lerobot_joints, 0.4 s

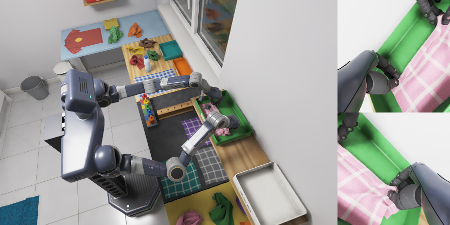R joints 16 80 -45 51 44 -75 9, 724 -149 374, 7 1 -100, 98 21 7, 0, tips 17 44 122, 21 57 126, 3 50 122, -10 43 56, -22 42 51. L joints 2 84 -49 43 45 -72 10, 723 25 375, 7 0 -100, -94 35 -6, 0, tips 13 -45 124, 20 -57 126, 6 -58 124, -10 -43 56, -22 -42 51. Torso joints 660. Base. Camera 294 -591 1338, 12 55 -82, 95 -30 -6
{"right_j1.pos": 15.7, "right_j2.pos": 80.1, "right_j3.pos": -45.3, "right_j4.pos": 51.2, "right_j5.pos": 43.7, "right_j6.pos": -75.2, "right_j7.pos": 9.2, "right_grip.pos": 0, "right_thumb_x.pos": 16.9, "right_thumb_y.pos": 44.4, "right_thumb_z.pos": 121.7, "right_index_x.pos": 21.3, "right_index_y.pos": 57.2, "right_index_z.pos": 125.8, "right_middle_x.pos": 3.4, "right_middle_y.pos": 49.6, "right_middle_z.pos": 122.5, "right_ring_x.pos": -10.0, "right_ring_y.pos": 42.9, "right_ring_z.pos": 55.8, "right_little_x.pos": -22.0, "right_little_y.pos": 42.1, "right_little_z.pos": 50.7, "left_j1.pos": 2.0, "left_j2.pos": 84.1, "left_j3.pos": -49.0, "left_j4.pos": 42.6, "left_j5.pos": 45.0, "left_j6.pos": -71.6, "left_j7.pos": 10.3, "left_grip.pos": 0, "left_thumb_x.pos": 13.2, "left_thumb_y.pos": -44.6, "left_thumb_z.pos": 123.9, "left_index_x.pos": 20.1, "left_index_y.pos": -56.8, "left_index_z.pos": 126.1, "left_middle_x.pos": 5.6, "left_middle_y.pos": -58.4, "left_middle_z.pos": 123.7, "left_ring_x.pos": -10.0, "left_ring_y.pos": -43.2, "left_ring_z.pos": 55.9, "left_little_x.pos": -21.9, "left_little_y.pos": -41.8, "left_little_z.pos": 51.0, "t1.pos": 659.9, "forward.pos": 0.0, "left.pos": 0.0, "turn_left.pos": 0.0}

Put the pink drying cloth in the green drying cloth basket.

{"right_j1.pos": 13.9, "right_j2.pos": 80.7, "right_j3.pos": -45.1, "right_j4.pos": 46.0, "right_j5.pos": 43.6, "right_j6.pos": -72.0, "right_j7.pos": 7.0, "right_grip.pos": 0, "right_thumb_x.pos": 19.2, "right_thumb_y.pos": 68.0, "right_thumb_z.pos": 109.4, "right_index_x.pos": 19.7, "right_index_y.pos": 38.2, "right_index_z.pos": 117.7, "right_middle_x.pos": 4.9, "right_middle_y.pos": 40.2, "right_middle_z.pos": 117.4, "right_ring_x.pos": -10.2, "right_ring_y.pos": 43.2, "right_ring_z.pos": 55.8, "right_little_x.pos": -21.7, "right_little_y.pos": 42.1, "right_little_z.pos": 50.6, "left_j1.pos": 0.4, "left_j2.pos": 84.5, "left_j3.pos": -48.7, "left_j4.pos": 37.7, "left_j5.pos": 45.0, "left_j6.pos": -68.6, "left_j7.pos": 8.1, "left_grip.pos": 0, "left_thumb_x.pos": 19.7, "left_thumb_y.pos": -76.4, "left_thumb_z.pos": 106.7, "left_index_x.pos": 20.0, "left_index_y.pos": -36.5, "left_index_z.pos": 117.1, "left_middle_x.pos": 5.2, "left_middle_y.pos": -46.9, "left_middle_z.pos": 117.8, "left_ring_x.pos": -10.1, "left_ring_y.pos": -43.5, "left_ring_z.pos": 55.8, "left_little_x.pos": -21.4, "left_little_y.pos": -41.8, "left_little_z.pos": 50.9, "t1.pos": 659.9, "forward.pos": 0.0, "left.pos": 0.0, "turn_left.pos": 0.0}
